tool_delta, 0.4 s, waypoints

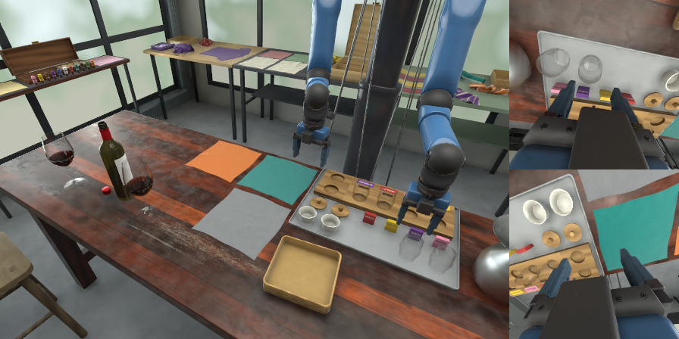R 183 549 822, 0 100 0, -80 0 59, 94. L 445 603 560, 0 100 1, -86 0 51, 68. Base. Camera 724, -1 59 81, 100 1 0

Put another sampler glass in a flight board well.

L521488533500500500500
